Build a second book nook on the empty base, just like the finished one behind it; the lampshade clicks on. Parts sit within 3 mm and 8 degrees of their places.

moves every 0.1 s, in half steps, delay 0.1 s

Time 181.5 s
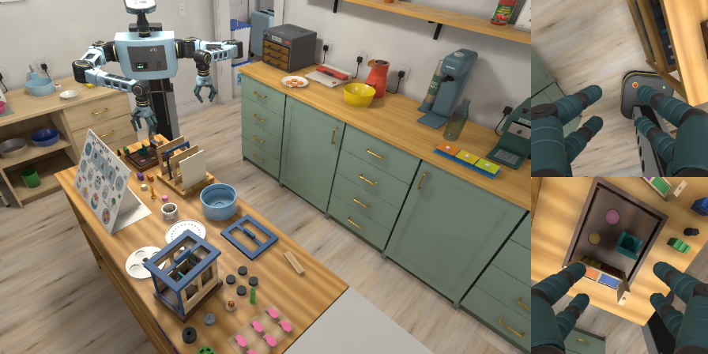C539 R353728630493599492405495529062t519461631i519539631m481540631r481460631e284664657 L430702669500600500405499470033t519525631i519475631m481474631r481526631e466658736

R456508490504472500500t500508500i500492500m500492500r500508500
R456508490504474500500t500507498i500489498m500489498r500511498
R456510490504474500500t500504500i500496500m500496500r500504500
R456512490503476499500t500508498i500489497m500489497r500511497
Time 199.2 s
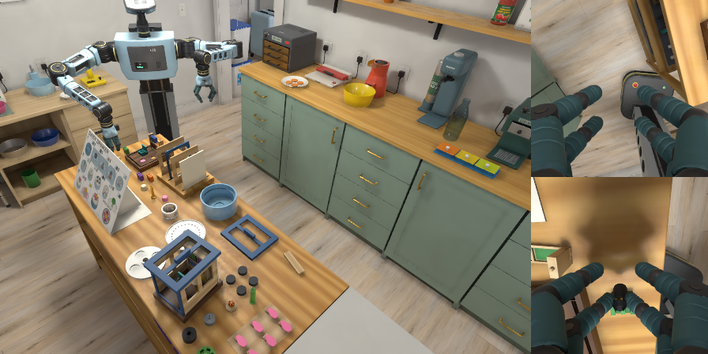C539 R310752626501600501437500577030t519477631i519523631m481512631r481488632e250671666 L429702669500600500405500470033t519525631i519475631m481474631r481526631e466658736

R640474473513486486500
R643514486512488486500
R615540501508492488500
R581546508504494491500
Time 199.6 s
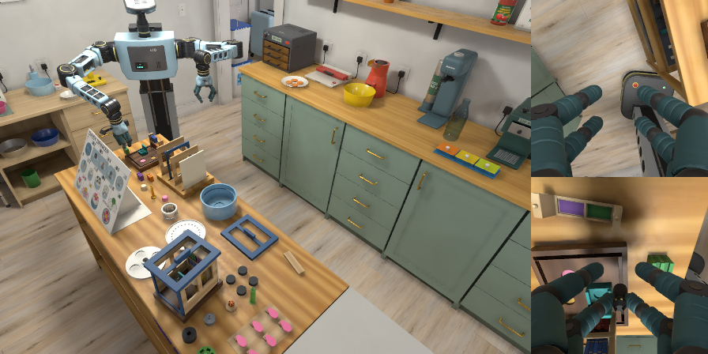C539 R331745621507599509431499573030t519477631i519523631m481512631r481488632e267672660 L429702669500600500405500470033t519525631i519475631m481474631r481526631e466658736

R544534510
hold
hold
hold
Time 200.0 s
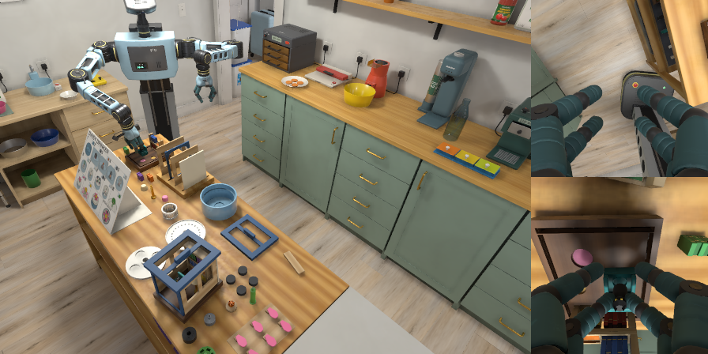C539 R342751622510599511429499571030t519477631i519523631m481512631r481488632e276676659 L430702669500600500405500470033t519525631i519475631m481474631r481526631e466658736

hold
R496502505499512497500
R493504505497522496500
R493506505497522496500
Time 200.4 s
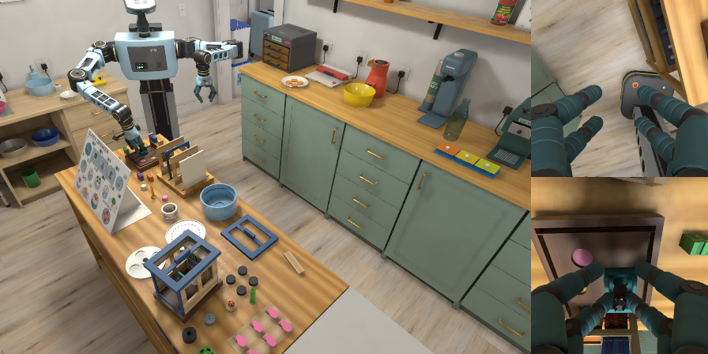C539 R342751622512599510433501574030t519477631i519523631m481512631r481488632e274676659 L430702669500600500405500470033t519525631i519475631m481474631r481526631e466658736

R494508504
R496510503
R499510502
R499506502
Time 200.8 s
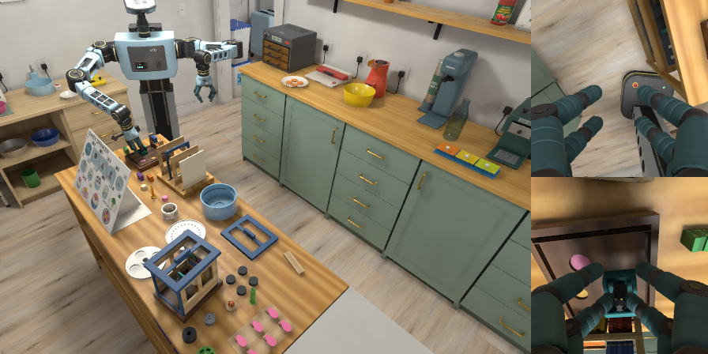C539 R341753622513599508438502578030t519477631i519523631m481512631r481488632e273677659 L429702669500600500405500470033t519525631i519475631m481474631r481526631e466658736

R498504504
R497502501
hold
R496500498
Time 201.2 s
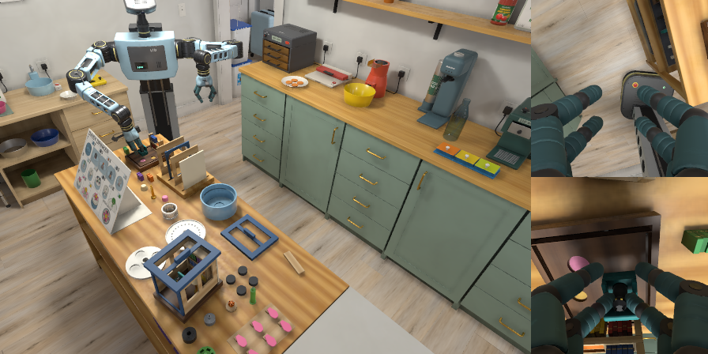C539 R341754622513599508438502578030t519477631i519523631m481512631r481488632e273677659 L429702669500600500405500470033t519525631i519475631m481474631r481526631e466658736

R496500500
R497500501496500503500
R498500504493500505500
R500498504490500511500
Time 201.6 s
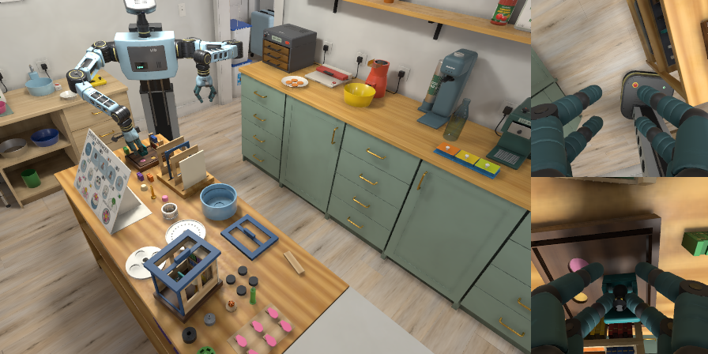C539 R341754622513599508438502578030t519477631i519523631m481512631r481488632e273677659 L429702669500600500405500470033t519525631i519475631m481474631r481526631e466658736

R502498505489500513500
R504498506488500514500
R504498506488500516500
hold
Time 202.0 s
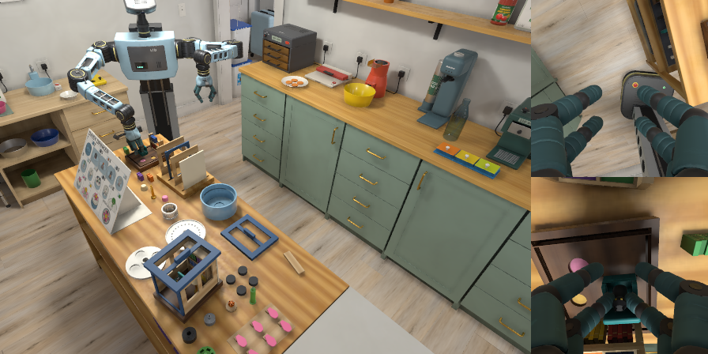C539 R342754622505600502437502578030t519477631i519523631m481512631r481488632e275676659 L429702669500600500405500470033t519525631i519475631m481474631r481526631e466658736

R501496503495500506500
R499498502
hold
hold
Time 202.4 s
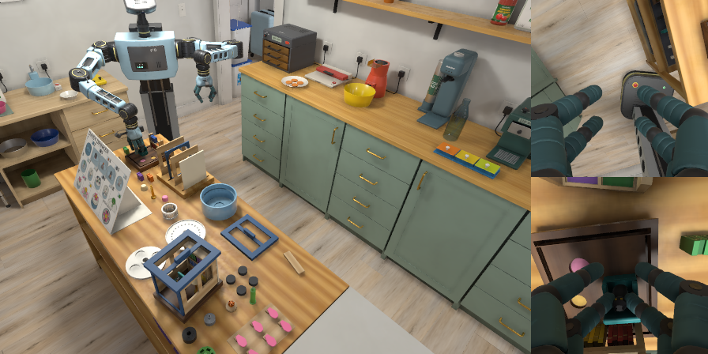C539 R342754622501600498437502578030t519477631i519523631m481512631r481488632e277675658 L429702669500600500405500470033t519525631i519475631m481474631r481526631e466658736

Rm500499500r500500499
Rm500501500r500501500
Rt500498500i500502500m500502500r500498500
Rm500503500r500497500
Rt500501500i500499500
